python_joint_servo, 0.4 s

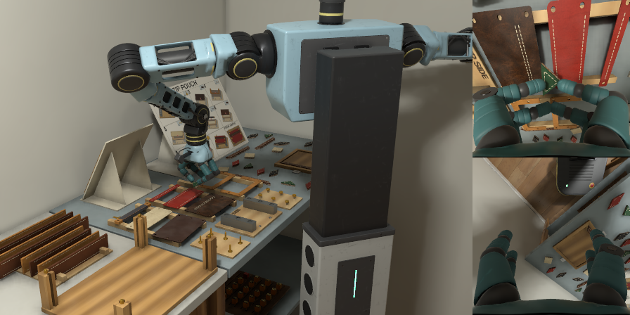R joints 29 85 -41 142 78 -86 -35, 304 -274 195, 0 0 -100, 0 100 0, 112, tips 19 -66 131, 19 66 131, -19 66 131, -19 -66 131. L joints 27 91 -75 136 -128 53 92, 255 300 59, 5 -7 -100, 82 58 0, 14, tips 19 15 109, 19 -15 108, -19 -6 107, -19 6 108. Torso joints 841. Base. Camera -1285 683 739, 89 -29 -35, -31 -95 0
right.servo_j([0.510, 1.491, -0.723, 2.483, 1.360, -1.498, -0.604])
right.gripper.move(0.112)
right.move_thumb(0.019, -0.066, 0.131)
right.move_index(0.019, 0.066, 0.131)
right.move_middle(-0.019, 0.066, 0.131)
right.move_ring(-0.019, -0.066, 0.131)
left.servo_j([0.476, 1.593, -1.312, 2.379, -2.237, 0.931, 1.603])
left.gripper.move(0.014)
left.move_thumb(0.019, 0.015, 0.109)
left.move_index(0.019, -0.015, 0.108)
left.move_middle(-0.019, -0.006, 0.107)
left.move_ring(-0.019, 0.006, 0.108)
torso.move(0.841)
base.move(0.000, 0.000, 0.000)

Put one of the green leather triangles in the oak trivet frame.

right.servo_j([0.509, 1.494, -0.723, 2.484, 1.361, -1.496, -0.605])
left.servo_j([0.598, 1.079, -1.296, 2.281, -2.280, 1.324, 1.377])
left.gripper.move(0.000)
left.move_thumb(0.019, 0.011, 0.106)
left.move_index(0.019, -0.009, 0.105)
left.move_middle(-0.019, -0.002, 0.105)
left.move_ring(-0.019, 0.001, 0.105)
